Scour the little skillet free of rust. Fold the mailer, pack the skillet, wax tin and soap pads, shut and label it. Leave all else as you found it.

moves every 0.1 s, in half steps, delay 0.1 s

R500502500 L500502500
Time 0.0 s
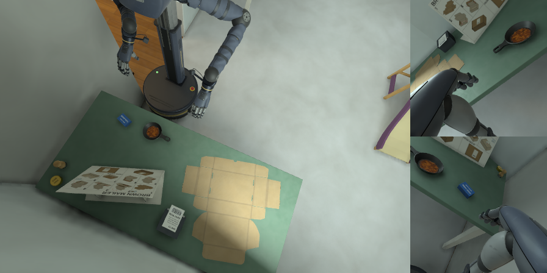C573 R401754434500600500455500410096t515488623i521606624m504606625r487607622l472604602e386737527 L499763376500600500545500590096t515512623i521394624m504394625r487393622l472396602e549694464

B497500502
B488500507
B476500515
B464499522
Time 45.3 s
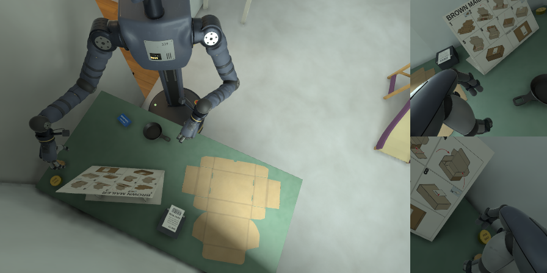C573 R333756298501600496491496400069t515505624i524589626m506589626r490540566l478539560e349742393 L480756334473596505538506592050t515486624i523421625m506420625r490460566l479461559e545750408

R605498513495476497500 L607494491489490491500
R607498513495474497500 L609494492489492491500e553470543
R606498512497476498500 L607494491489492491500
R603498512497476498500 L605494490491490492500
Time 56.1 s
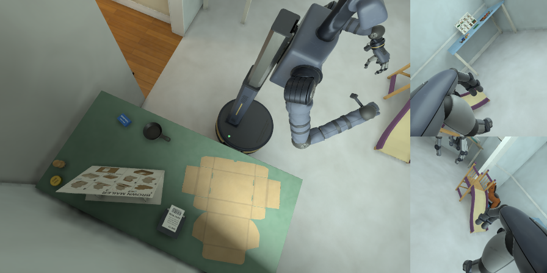C573 R728750366522597510587476543069t515505624i524589626m506589626r490540566l478539560e634747324 L765750437516597482433524570050t515486624i523421625m506420625r490460566l479461559e682729516

B500500430
B500500427
L500502500 B500500425
B500500422
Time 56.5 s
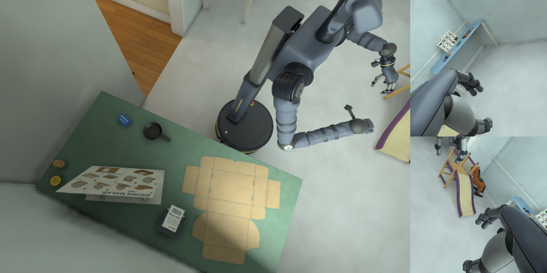C573 R715750342523597505594476523069t515505624i524589626m506589626r490540566l478539560e614746321 L766750403512597479450524583050t515486624i523421625m506420625r490460566l479461559e702729499

B500500420
L498502499 B500500418
B500500416
B500500415
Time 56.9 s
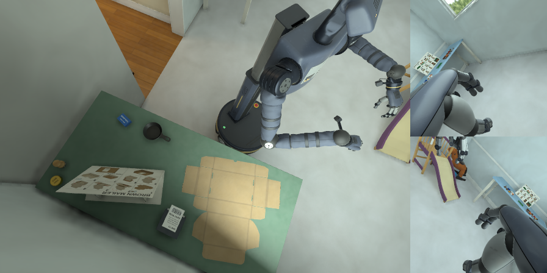C573 R694750319524597500597476499069t515505624i524589626m506589626r490540566l478539560e591746323 L758750366507597477472524593050t515486624i523421625m506420625r490460566l479461559e719729475

B500500414
B500500414
B500500414
B500500414
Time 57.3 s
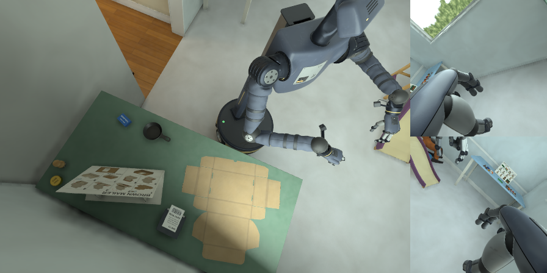C573 R666750301523597494594476474069t515505624i524589626m506589626r490540566l478539560e568746332 L740750330501597476497524597050t515486624i523421625m506420625r490460566l479461559e731729445

B500500414
B500500415
B500500416
B500500417
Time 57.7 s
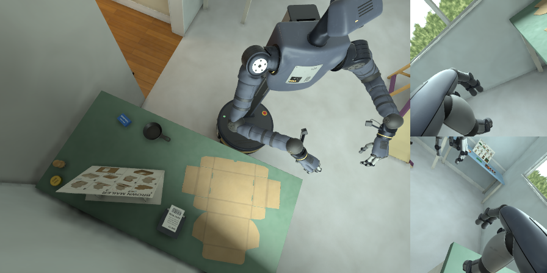C573 R635750291521597488584476451069t515505624i524589626m506589626r490540566l478539560e548746346 L714750300494597477522524595050t515486624i523421625m506420625r490460566l479461559e735729414

B500500419
B500500422
B500500424
B500500426
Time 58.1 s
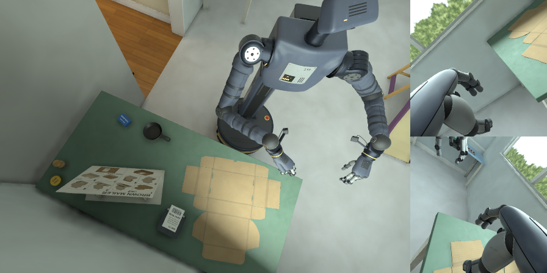C573 R604750289517597483569476432069t515505624i524589626m506589626r490540566l478539560e533746363 L683750278489597479544524587050t515486624i523421625m506420625r490460566l479461559e730729384

B500500429
B500500433
L502502501 B500500437
B500500441
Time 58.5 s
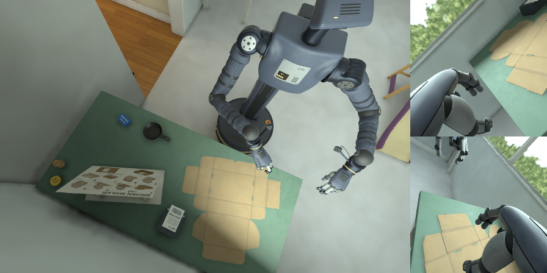C573 R577750294513597480554476419069t515505624i524589626m506589626r490540566l478539560e524746382 L652750266485597481561524575050t515486624i523421625m506420625r490460566l479461559e721729359

B500500444
B500500448
B500500453
B500500458
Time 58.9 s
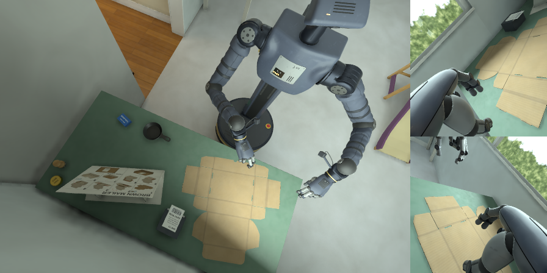C573 R558750301510597478539476411069t515505624i524589626m506589626r490540566l478539560e519746397 L627750262482597484573524564050t515486624i523421625m506420625r490460566l479461559e710729341

B500500462
R503500499 B500500466
L502502501 B500500471
B500500477
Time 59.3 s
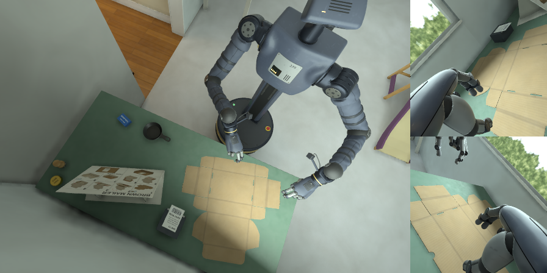C573 R546750308507597477529476407069t515505624i524589626m506589626r490540566l478539560e518746408 L610750261480597486579524556050t515486624i523421625m506420625r490460566l479461559e700729330

B500500483
R503502499 L503502499 B500500488
B500500492
hold
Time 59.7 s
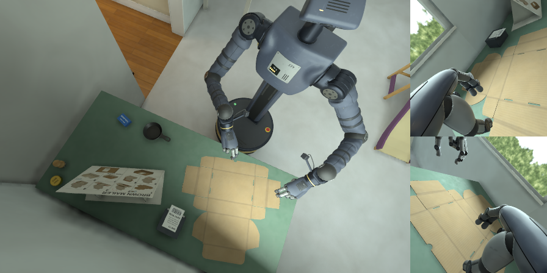C573 R541750311506597477525476406069t515505624i524589626m506589626r490540566l478539560e518746413 L603750261480597487582524552050t515486624i523421625m506420625r490460566l479461559e695729325

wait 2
Rt502500500i500501500
Rt521509501i500511498m500506500r500499503
Rt547536492i501525493m500524499r500501521l500500509
Rt555561475i502541481m499547490r496532551l495513534
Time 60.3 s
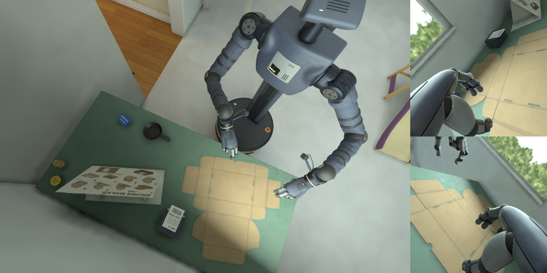C573 R540750311506597477524476406070t520506625i524592625m506590626r490540566l478539560e518746414 L603750261479597487582524551050t515486624i523421625m506420625r490460566l479461559e695729325

Rt533576458i502539477m498552479r493585542l485552542
Rt494570455i502528480m498538479r492602508l479576521
Rt481544470i501513489m499518486r497574481l484567495
Rt485519487i500506494m500507493r499529481l496538481
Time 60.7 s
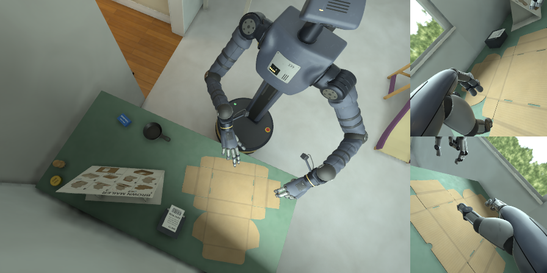C573 R540750311506597477524476406043t573584587i526637603m505646609r483614618l464584605e518746414 L603750261479597487582524552050t515486624i523421625m506420625r490460566l479461559e695729325

Rt494506495r500508493l501513489
Rl501506494 Lt501499500i500499500
Rt498501500 Lt521488500i501485499m500493502r500500502
Rr500500499 Lt546467490i502464493m500477503r499498523l500500510
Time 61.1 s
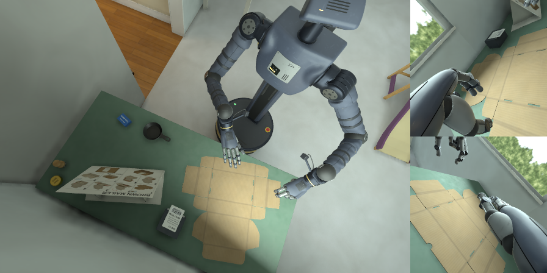C573 R540750311506597477524476406029t557604573i526643597m504653602r482645598l460622586e518746414 L603750261479597487582524552050t515486624i523421625m506420625r490460566l479461559e695729325

Rr500499500 Lt552445474i503447480m499446492r495465552l495487534
Lt531433458i502457478m498443482r492413541l485449542
Lt495438457i501476483m498459481r493402511l480424520
Rr500501500 Lt484461471i500491492m499483488l483433495
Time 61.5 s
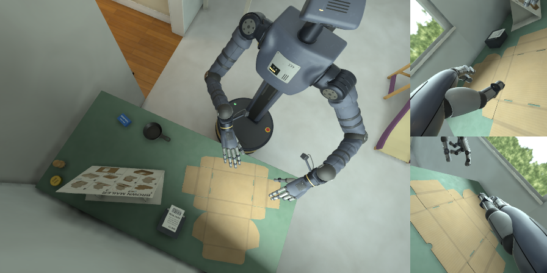C573 R540750311506597477524476406029t556604574i526643597m504653602r482644598l460623585e518746414 L603750261479597487582524552050t572435602i526369610m505370621r486428618l475448594e695729325

Lt488483488i500493492m500490491r500476485l493465485
Lt495494495m500492492r500494494l501489491
R499504502r500500499 L499504502t498498499r500496495l502494494
R499510502r500501498e498508499 L499512502t497499500r500495494e499506497
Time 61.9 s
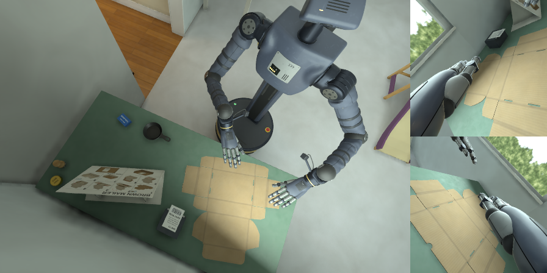C573 R540750311506597477524476406029t556604574i526643597m504653602r482645597l460623585e518746414 L603750261479597487582524552028t558397574i527358598m504349605r483360603l459382590e695729325

R500522500e499520497 L500524500e499520497
R500536500r500501498e499532497 L501536498l500499499e499532497
R500548500r500502497e500540500 L498546499e501538498
R500554500r500502497e501542503 L500552500e500542500
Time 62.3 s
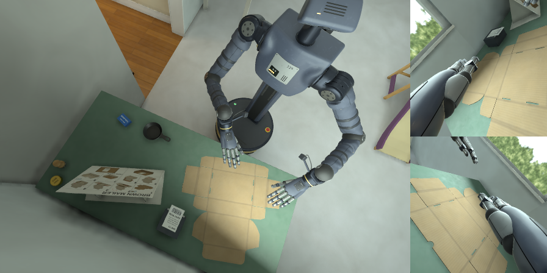C573 R540754311506597477524476406029t556604574i526643597m504653602r482643600l460623585e518751414 L603754261479597487582524552029t555396574i527357596m504347602r482355597l460378585e695733325

R500548500e500540500 L500548500e500540500
R500542500e499538497 L500542500e501538498
R500542500r500503497e498538496 L500540500e499538497
R500542500e498540496 L500542500e499540497
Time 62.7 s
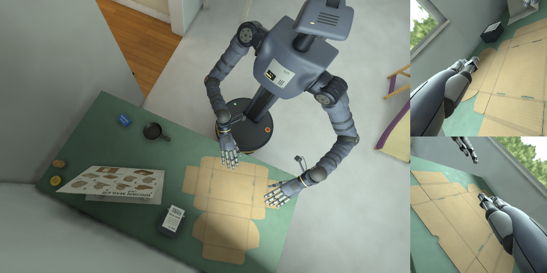C573 R540764311506597477524476406029t556604574i526643597m504653602r483643601l460623585e518760415 L602765261479597487582524552029t555396574i527357596m504347602r482355597l460377585e695742325

R500546500r500503497e499542497 L500546500e501540498
R500544500r500502497e499542497 L500544500e501540498
R500542500e498540496 L500542500e499540497
R500540500e498540496 L500540500e499540497
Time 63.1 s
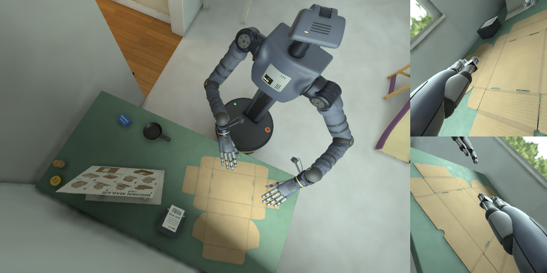C573 R540774311506597477524476406029t556604574i526643597m504653602r483645598l460623585e518769415 L603774261479597487582524552029t555396574i527357596m504347602r482355597l460377585e695752325

R500544500r500501498e499540497 L500542500e501540498
R500544500r500501498e498540499 L500544500e501538498
R499540502r499502497e498538496 L500542500e499538497
R499532502r499502497e497536493 L500532500e501536494
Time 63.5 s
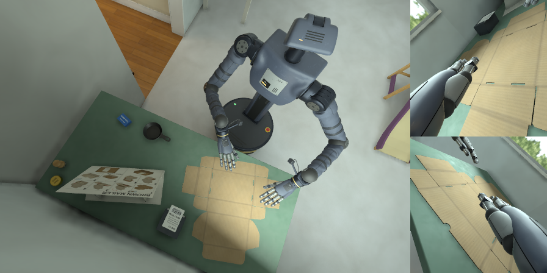C573 R540783311506597477524476406029t556604574i526643597m504653602r483643600l460623585e518778414 L603783261479597487582524552029t555396574i527357596m504347602r482355597l460377585e695761325

R500520500e497524493 L499518502e501522494
Le500506496
hold
hold
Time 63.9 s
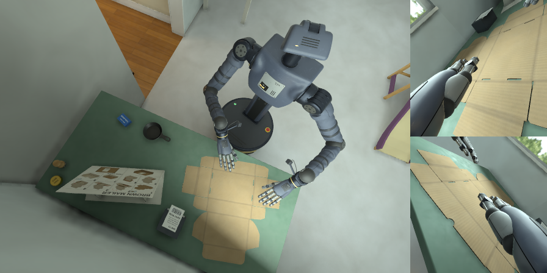C573 R540787311506597477524476406029t556604574i526643597m504653602r482642601l460623585e517784414 L602787261479597487582524551029t555396574i527357596m504347602r482355597l460377585e695766325

Rr500503496 L500504500
hold
R510492495500498500500e490490489 L514492500500498500500
R531468484500492500500e472470469 L546470502500494500500
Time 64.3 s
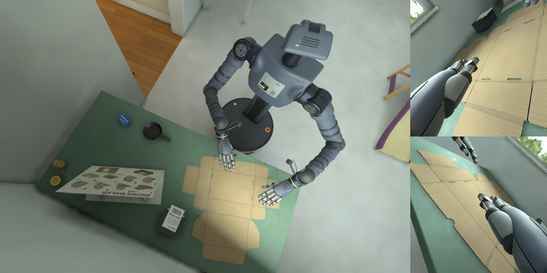C573 R541787311506597477525476406029t556604574i526643597m504653602r483642601l460623585e518784414 L603787261479597487582524552029t555396574i527357596m504347602r482355597l460377585e695766325

R540468480500490500500e465460462 L562470503500490500500
R535504486500492500500e477476481 L550504503500492500500
R520548491 L528546501
R508582495 L510580499
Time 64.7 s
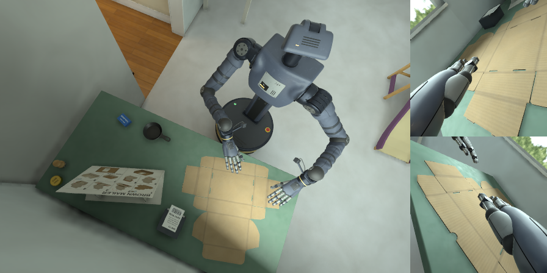C573 R548784308507597477530476408029t556604574i526643597m504653602r483642601l460623585e512778408 L614785262480597486579525556029t555396574i527357596m504347602r482355597l460377585e700764331

R501580498498498499500 L503580499
R499544502 L499546502
R499512502500500500500
L500500500
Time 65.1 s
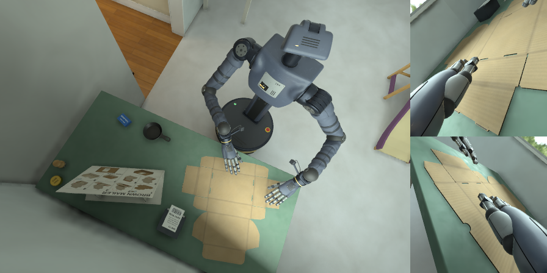C573 R548797307508597477531476408029t556604574i526643597m504653602r483642601l460623585e515782413 L614797262480597486579524556029t555396574i527357596m504347602r482355597l460377585e700769336

R500502500
hold
R500506500 L500506500
R500534500 L500534500500498500500
R498566499500498500500 L500566500
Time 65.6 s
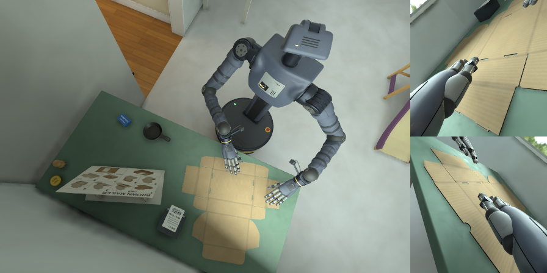C573 R548797307507597477531476408029t556604574i526643597m504653602r483642601l460623585e515782413 L614797262480597486579524556029t555396574i527357596m504347602r482355597l460377585e700769336

R498568499 L499568502
R501548503 L501548503
R518524528500504500500r500501498 L511524516500504500500
R539516555503510499500r500501498 L523514535501508498500i500501501
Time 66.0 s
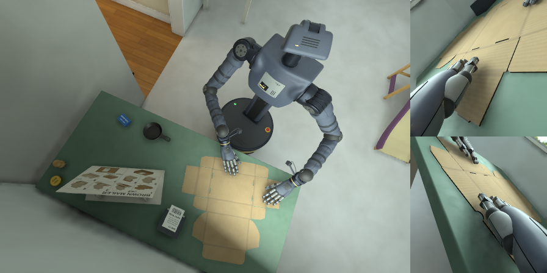C573 R548808307508597476531475408030t556604574i526643597m504654601r483644599l460623585e517784416 L614808262480597485579525557030t555396574i527357596m504345600r482355597l460377585e698772339

R549512568504512500500m500498503r501500499 L528510546501512498500i500501502m501503504r500501502
R552512572504510500500i501499501m501497504r501500499 L529510549502512497500i501501502m501504505r500502502
R550512571504510500500r502500499 L527508547502512497500m501505506r500502503e528478531
R550510571504510500500m501496504r502500499 L527508547504512498500i501502503r500501501e528478531
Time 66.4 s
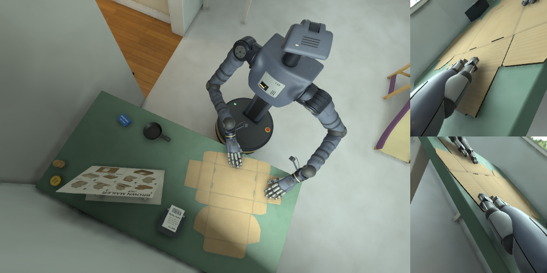C573 R557809320506597475524474406031t556604574i526644596m503656599r481645597l460623585e523790428 L619809270478597486582526551031t555396574i526355595m504344598r482354596l460377585e704768346

R552510572506512501500i501499502m501496505r502500499 L530510547504514498500r501502503e527476529
R552510572506512501500r501499498 L530510547505514496500m502506506r501503503
R553510571504510500500m502495506 L529508549503512495500i500501501m502506507
R550510571504510500500i501500500m502496504r501498499 L529508549503512495500m502507507
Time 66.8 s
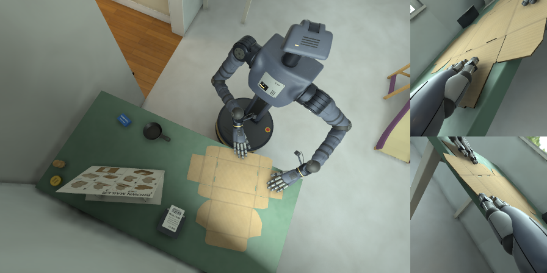C573 R568809335504596474515474405031t556604574i527645596m504656599r482646596l460623585e533795441 L625809280477596488586526543031t555396574i527355595m503344599r482354596l460377585e709764353

R550508571506510501500i500499501r501498500 L529510549505514496500m502506507
R548508567506510501500m502494506r500499500 L528508541504514498500i500502502m502507508
R532506543504508500500i499498502m501494507r499500500 L530492497504518498500
Rr499503499 L528472447502522501500i500502502
